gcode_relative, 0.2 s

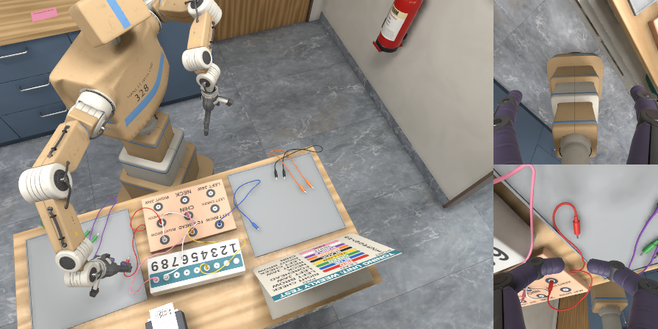R 204 -620 98, 0 38 -92, -100 3 1, 23, tips 0 -20 130, 0 20 131. L 347 -18 187, 0 0 -100, 0 -100 0, 126, tips 0 75 146, 0 -74 147. Base. Camera 655 -784 1310, -10 47 -88, 96 26 3

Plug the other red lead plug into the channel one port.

T1 G91 G1 X-0.1 Y-1.2 Z-16.0 A-2.2 B-0.1 C6.0 S23.4
T2 G91 G1 X0.5 Y0.3 Z0.0
